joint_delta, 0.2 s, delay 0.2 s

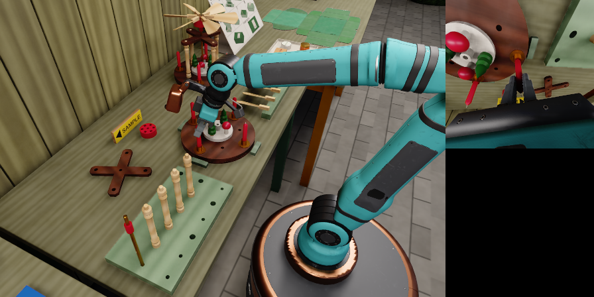R joints -20 -20 126 8 53 -20, 486 180 104, 31 23 -92, -59 81 0, 13. Camera -76 694 742, 49 -54 -68, -75 -67 0

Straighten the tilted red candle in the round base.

R499505522503473496495
